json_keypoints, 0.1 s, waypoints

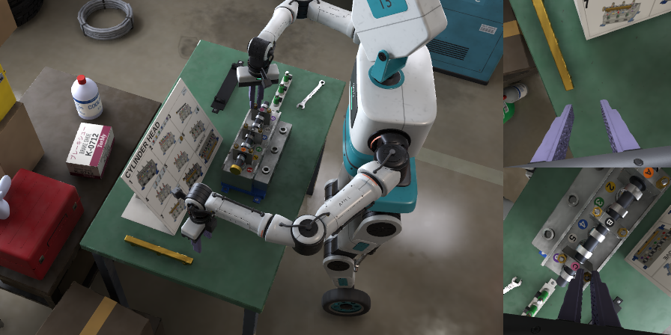R 434 -126 983, 0 0 -100, 97 24 0, 12. L 550 376 920, -1 0 -100, -43 -90 1, 45. Base. Camera 401 1168 2517, 1 -56 -83, -100 -8 4
{"right": {"points": [433.2, -125.0, 1102.6, 418.2, -129.4, 982.6, 449.3, -121.7, 982.7]}, "left": {"points": [550.3, 376.1, 1040.2, 535.7, 346.3, 920.4, 563.4, 404.7, 920.0]}, "base": [0.0, 0.0, 0.000]}

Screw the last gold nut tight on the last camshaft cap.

{"right": {"points": [433.3, -125.7, 1103.2, 413.9, -130.9, 983.1, 453.9, -121.8, 983.2]}, "left": {"points": [551.2, 376.5, 1041.4, 536.5, 346.9, 921.6, 564.7, 405.1, 921.2]}}
